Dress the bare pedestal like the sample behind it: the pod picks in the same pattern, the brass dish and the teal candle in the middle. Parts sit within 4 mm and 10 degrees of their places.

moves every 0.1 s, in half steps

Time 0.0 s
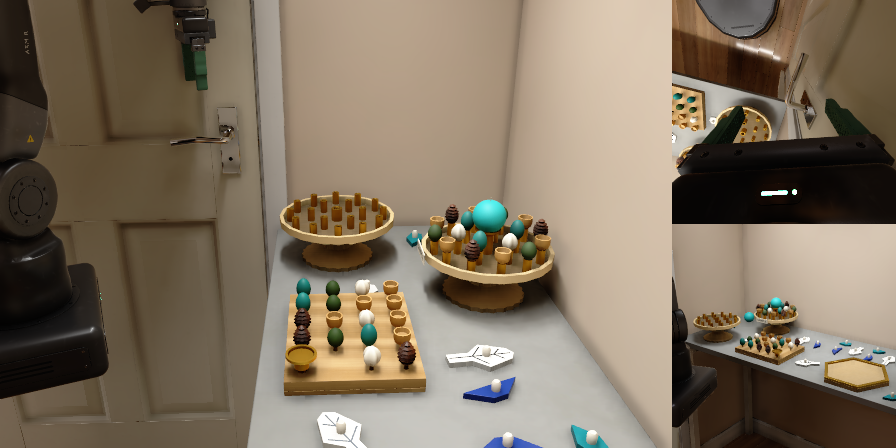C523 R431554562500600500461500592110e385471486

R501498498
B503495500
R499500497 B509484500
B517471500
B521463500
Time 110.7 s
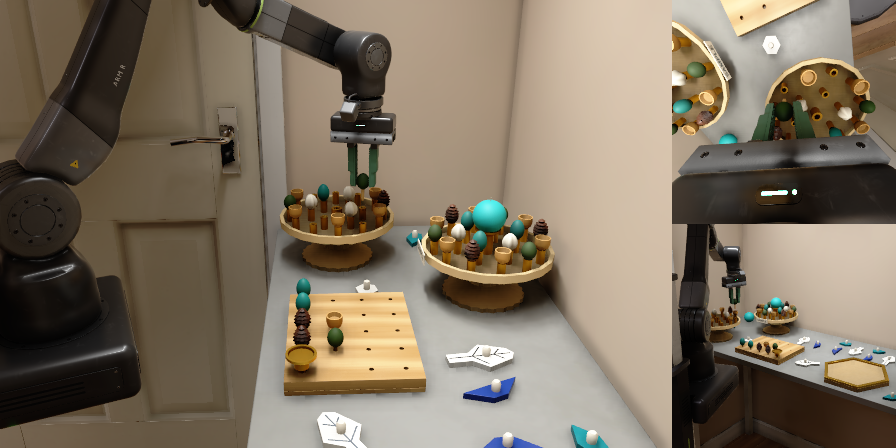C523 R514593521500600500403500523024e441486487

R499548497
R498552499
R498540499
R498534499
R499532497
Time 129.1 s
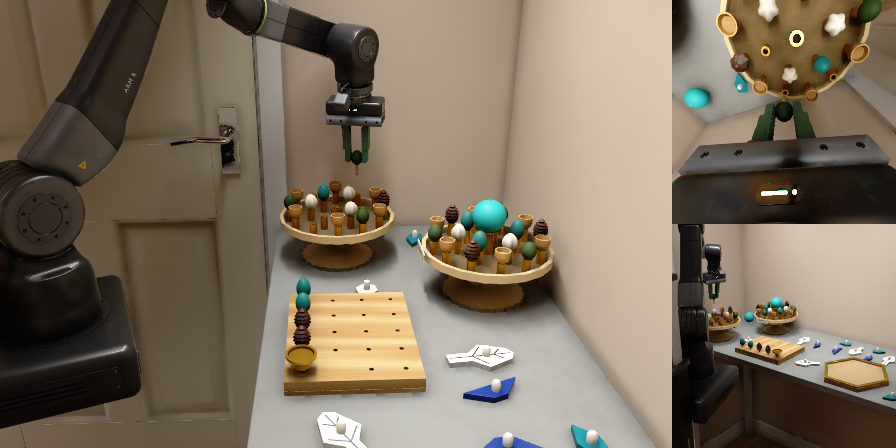C523 R512592557503599513403500522023e441494502

R501502524
hold
hold
hold
R499498497
R500498496
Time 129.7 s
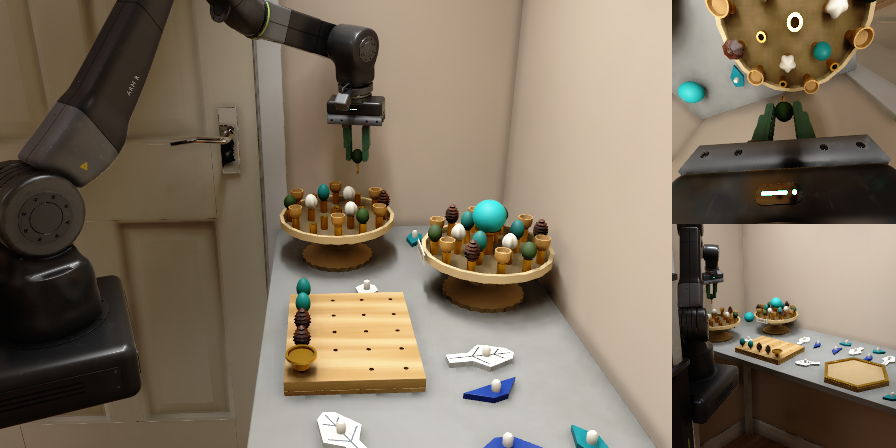C523 R512593562503599514403500522023e442495504

hold
R500498496
hold
hold
R499524497
R499548497
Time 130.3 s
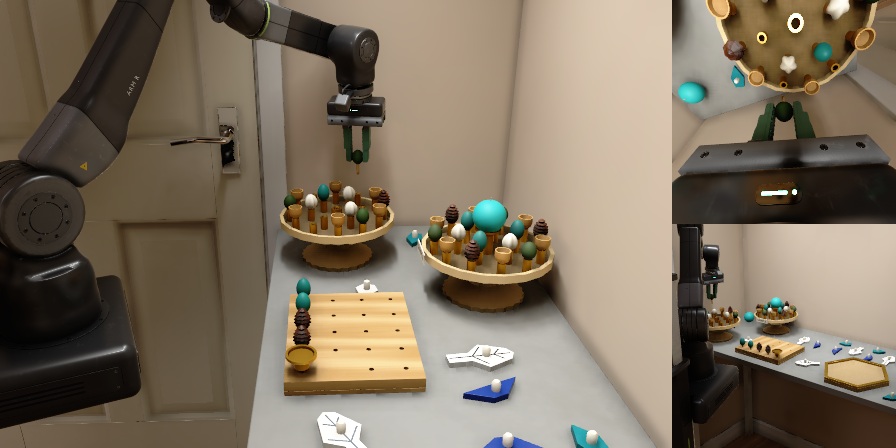C523 R512593561503599514403500522023e442496504

R499552497
R499540497
R499534497
R499530497
R499528497
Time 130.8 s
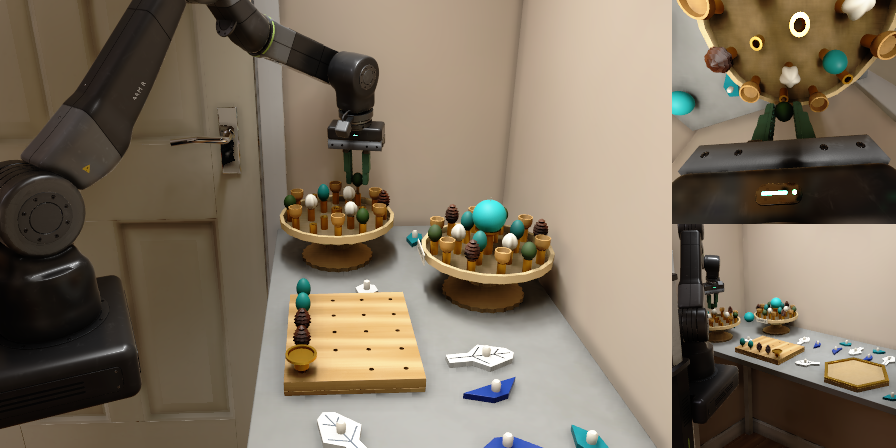C523 R512606561503599514403500522024e445500508

R499524497
R499514497
hold
hold
R499498497500500500510
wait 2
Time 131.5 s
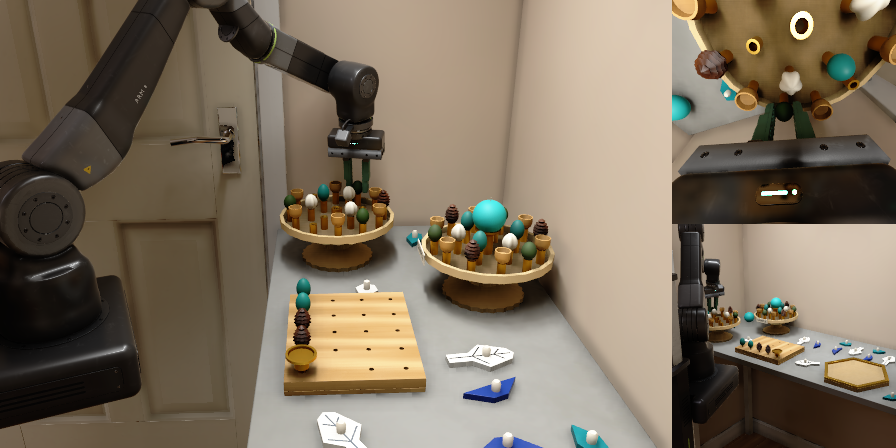C523 R512610561503599514403500522023e446501509

hold
hold
hold
R498496499
R498480499
R498462495
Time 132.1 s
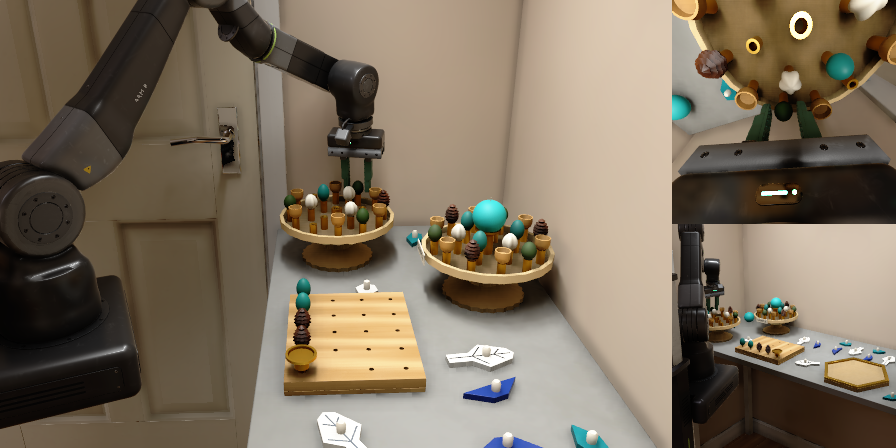C523 R512610561503599514403500522033e446501508

R495450481
R489448461497500501500
R478456435496500500500
R472470414496500500500
R468486401496500500500
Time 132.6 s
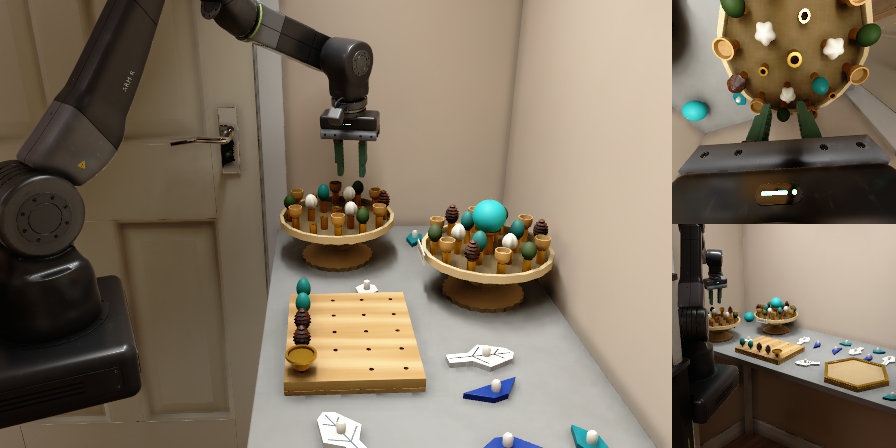C523 R509598551503599512403501522033e440491499

R469498398495500502500
R469506399495500502500
R469512399495500502500
R466516401496500500500
R468522401496500500500
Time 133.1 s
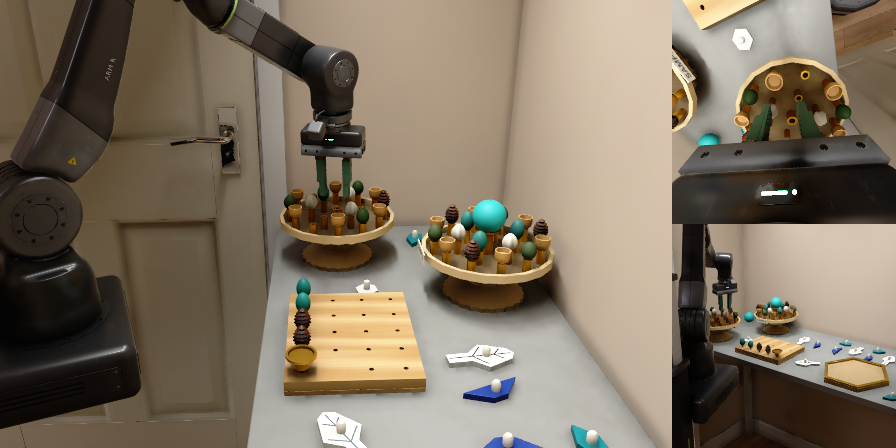C523 R499600522502600508403500522033e434482486

R469526404495500502500
R469530404495500502500
R468536406494500500500
R470542408494500500500
R473546416
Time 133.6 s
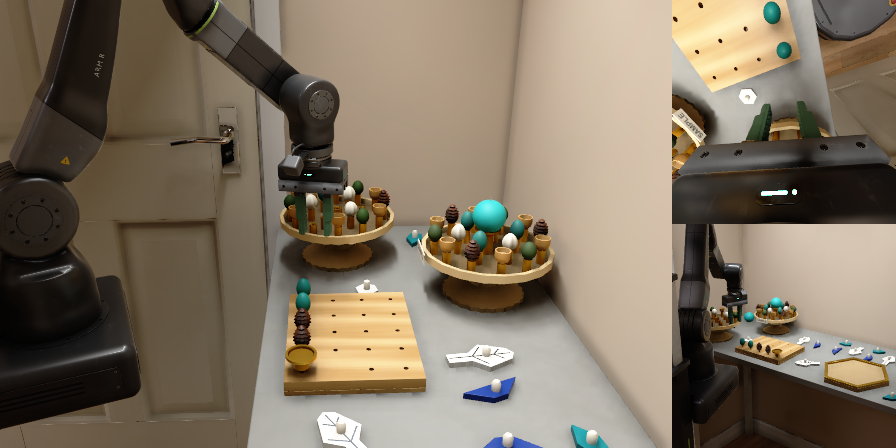C523 R491609497501600503402500522033e433480478

R476548424495500502500
R482544443
R487534463496500500500
R493516480
R496504494
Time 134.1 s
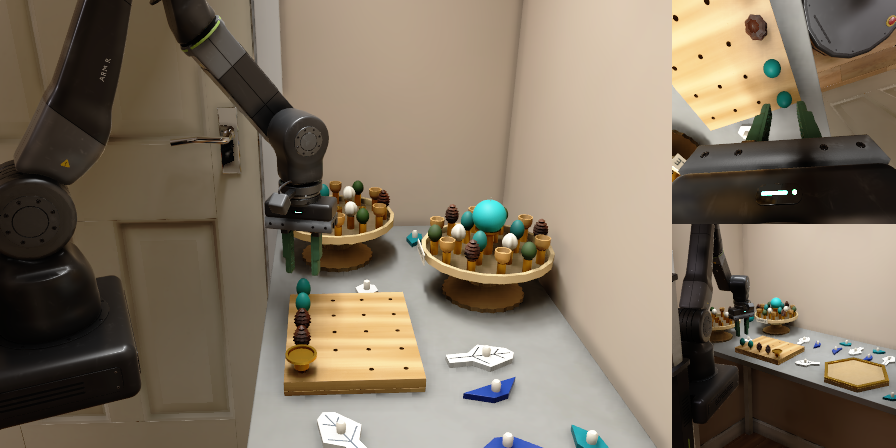C523 R487619483500600500402500522033e439482476

hold
hold
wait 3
R499500502
hold
hold
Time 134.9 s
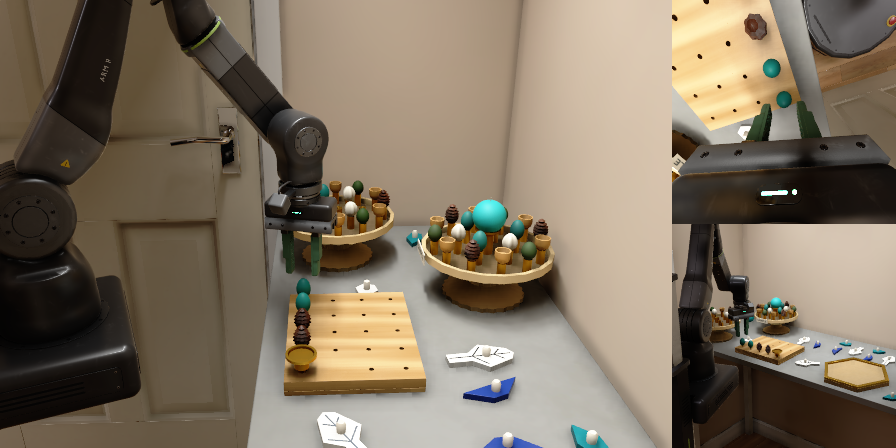C523 R487619484500600500402500522033e439482476

hold
R498524499
R498546499
R498550499
R498536499
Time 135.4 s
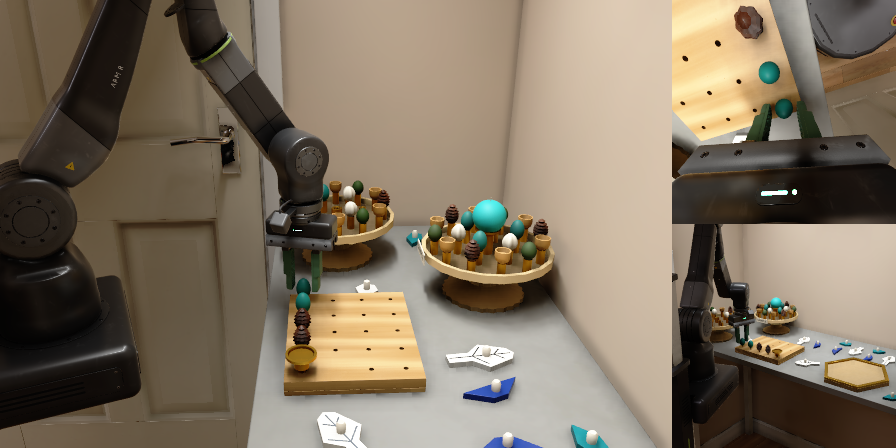C523 R487627484500600500402500522033e445486480

R498520499
hold
hold
hold
R498498499500500500487
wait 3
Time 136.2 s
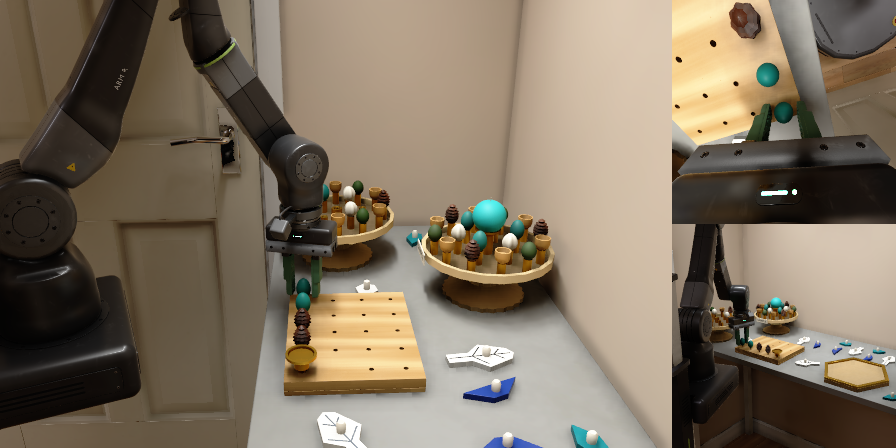C523 R487629484500600500402500522032e447487481

hold
hold
R499488497
R499470497500500500496
R499444502
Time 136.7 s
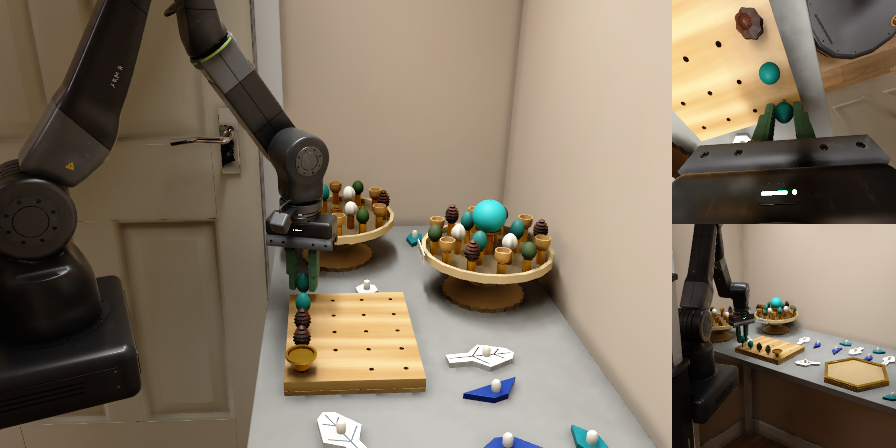C523 R487625484500600500402500522024e445486480

R500420504
R505406515
R512404530
R521412549
R529424563
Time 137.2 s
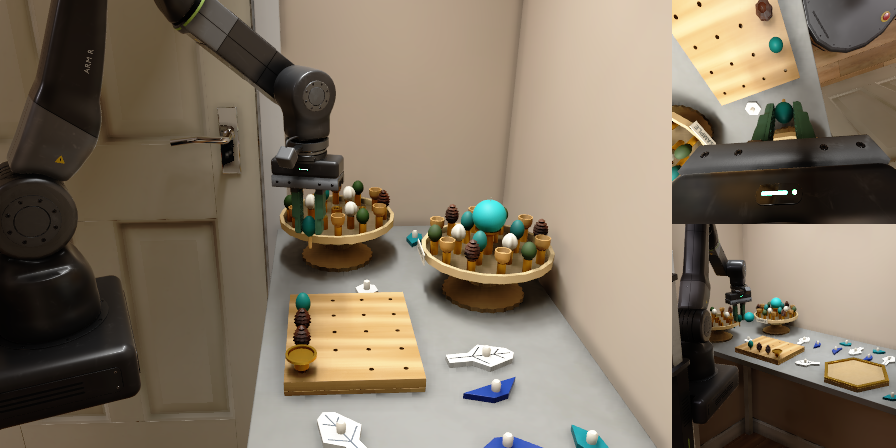C523 R490603490500600500403500522023e429477473

R533438573
R538450584
R540462589
R541472592
R540482593
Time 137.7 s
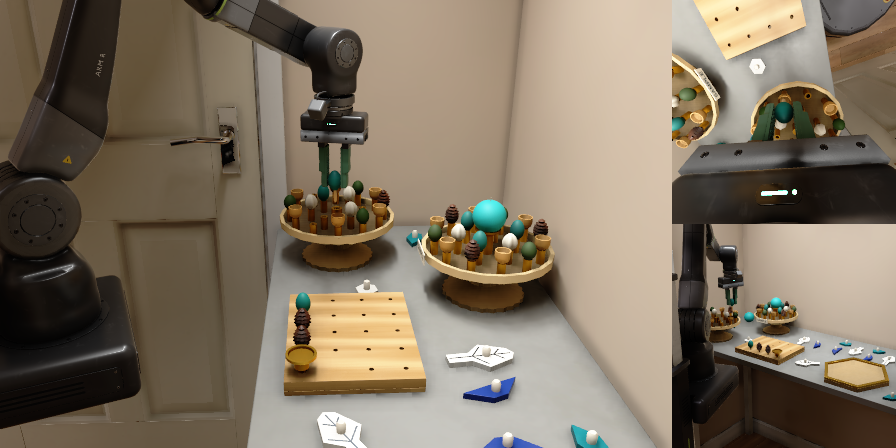C523 R502590515500600499403500522023e431480481

R542492594
R543500592
R542508590
R534514576
R523516556
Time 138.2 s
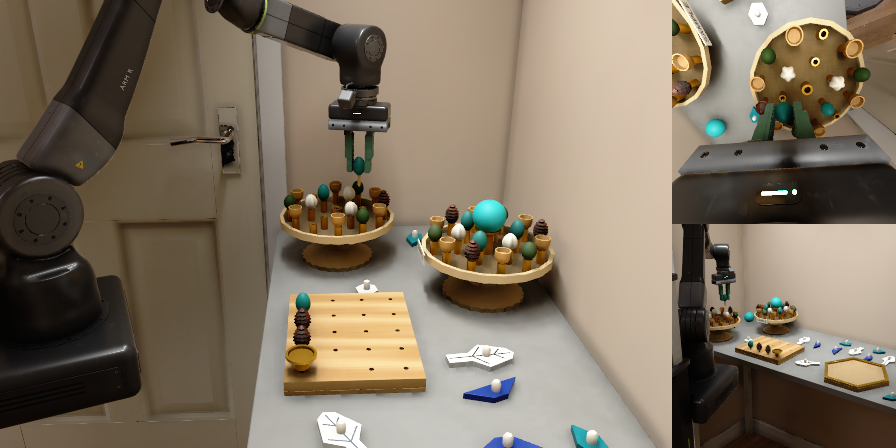C523 R513592538499600499402500522023e441490495

R513512531
hold
R500500500
hold
hold
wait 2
